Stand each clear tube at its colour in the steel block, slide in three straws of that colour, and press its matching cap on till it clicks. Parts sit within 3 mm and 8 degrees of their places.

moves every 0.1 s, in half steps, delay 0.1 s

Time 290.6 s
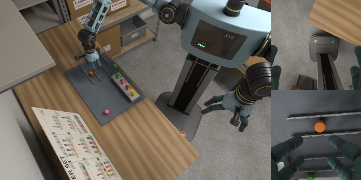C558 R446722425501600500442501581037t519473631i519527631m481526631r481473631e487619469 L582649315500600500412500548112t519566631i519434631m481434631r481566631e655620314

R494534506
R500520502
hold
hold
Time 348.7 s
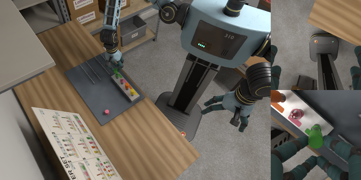C558 R481714418514599496403514522016t518484631i519516631m481507630r481496631e494606472 L583649314500600500412500548112t519566631i519434631m481434631r481566631e655620314

R504500502498500498500
hold
hold
hold
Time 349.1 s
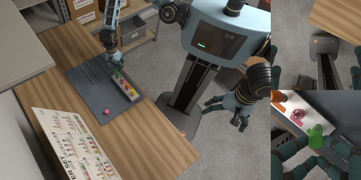C558 R482715419515599495404515522016t518484631i519516631m481507630r481496631e494606472 L583649314500600500412500548112t519566631i519434631m481434631r481566631e655620314

hold
R502500500
R504506500502500498500
R504510502
R502512502500500496500
R500512502
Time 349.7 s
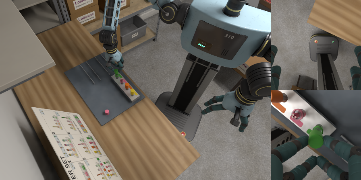C558 R482716418516599496404516522016t518484631i519516631m481507630r481496631e493608472 L583649314500600500412500548112t519566631i519434631m481434631r481566631e655620314

R500510502
R500508502
R498506502500500500500
R500504500
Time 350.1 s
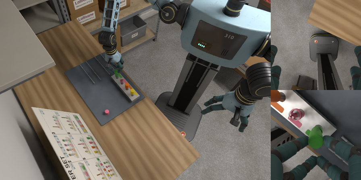C558 R481718419517598495404517521016t518484631i519516631m481507630r481496631e492609472 L583649314500600500412500548112t519566631i519434631m481434631r481566631e655620314

R502504500
hold
R506500500
R508500500
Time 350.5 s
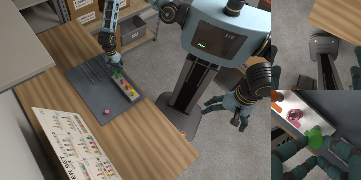C558 R481719419517598495404518521016t518484631i519516631m481507630r481496631e492610472 L583649314500600500412500548112t519566631i519434631m481434631r481566631e655620314

R508500500
R508500500500500502500
R506502500500500504500
R506502500502500510500
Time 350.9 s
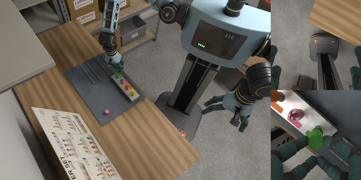C558 R482719418517599495404517522016t518484631i519516631m481507630r481496631e492610471 L583649314500600500412500548112t519566631i519434631m481434631r481566631e655620314

R506504500504500518500
R508504500506500524500
R508504500506500526500
R508502500504500522500
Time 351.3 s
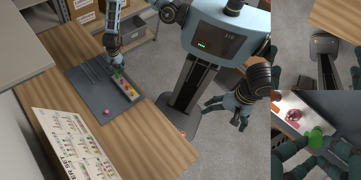C558 R482720418507600498403507522016t518484631i519516631m481507630r481496631e491608470 L583649314500600500412500548112t519566631i519434631m481434631r481566631e655620314

R506500500502500514500
hold
hold
hold
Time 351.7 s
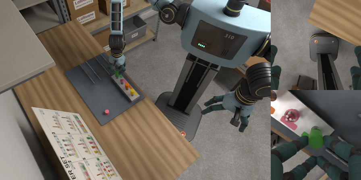C558 R483720418499600499402499522016t518484631i519516631m481507630r481496631e491608469 L583649314500600500412500548112t519566631i519434631m481434631r481566631e655620314

hold
Rt500507498i499488496m500490496r500510495
Rt500501500i500499500m500499500r500501500
Rt500498500i500502500m500502500r500498500
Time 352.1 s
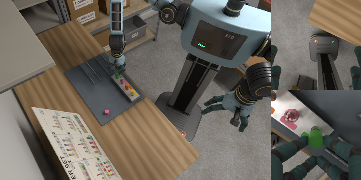C558 R483720418499600499402499522017t518483631i519517631m481507631r481496631e491608469 L583649314500600500412500548112t519566631i519434631m481434631r481566631e655620314

Rt500496500i500504500m500504500r500496500
Rt500492499i500508499m500513499r500487499
Rt500492500m500512500r500484500
Rt500497500i500503500m500510500
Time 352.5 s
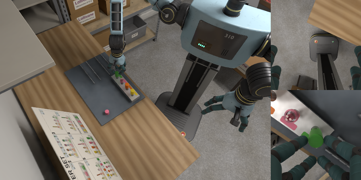C558 R483720418499600499402499522028t518478631i519522631m481514631r481489631e491608469 L583649314500600500412500548112t519566631i519434631m481434631r481566631e655620314

Rt500501500i500499500m500506500
Rt500503500m500503500
hold
R502494500
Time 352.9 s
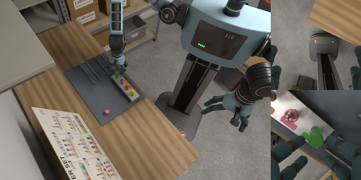C558 R483720418499600499402499522029t518477631i519523631m481522631r481478631e491608469 L583649314500600500412500548112t519566631i519434631m481434631r481566631e655620314

R502490500
R502484502
R502480502
R500478502
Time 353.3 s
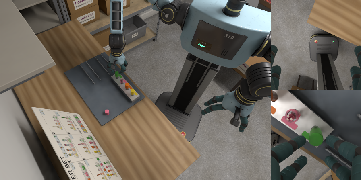C558 R483718418499600499402499522028t518478631i519523631m481522631r481478631e492606469 L583649314500600500412500548112t519566631i519434631m481434631r481566631e655620314

R500480502
R502486502
hold
R502496500
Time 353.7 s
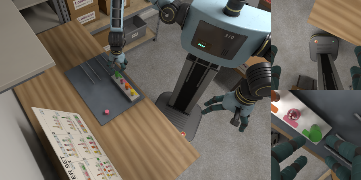C558 R482716418499600499402499522028t518478631i519523631m481522631r481478631e494604470 L583649314500600500412500548112t519566631i519434631m481434631r481566631e655620314

hold
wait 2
Rt500505500i500496500m500496500r500505500
Ri500495500
R502500502t500505500m500495500r500505500
